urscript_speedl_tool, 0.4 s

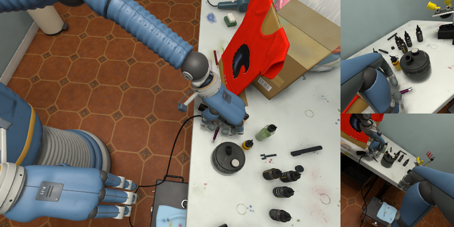R -223 569 33, 0 100 0, 99 0 -11, 154, tips 26 -17 196, 37 167 199, 7 168 200, -22 168 194. L 168 715 253, -6 99 -11, -95 -2 30, 9, tips 30 -50 176, 32 -100 179, 11 -70 120, -19 -65 107. Camera 748, -3 91 42, 100 3 0

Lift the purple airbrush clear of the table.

speedl(in_tool([-0.001, -0.001, 0.000, 0.00, 0.00, 0.00]), a=5) # right
rq_move(0) # right
set_thumb([0.000, 0.000, 0.000]) # right
set_index([0.000, 0.000, 0.000]) # right
set_middle([0.000, 0.000, 0.000]) # right
set_ring([0.000, 0.000, 0.000]) # right
speedl(in_tool([-0.004, -0.001, 0.050, 0.00, 0.00, 0.00]), a=5) # left
rq_move(240) # left
set_thumb([0.000, 0.000, 0.000]) # left
set_index([0.000, 0.000, 0.000]) # left
set_middle([0.000, 0.000, 0.000]) # left
set_ring([0.000, 0.000, 0.000]) # left
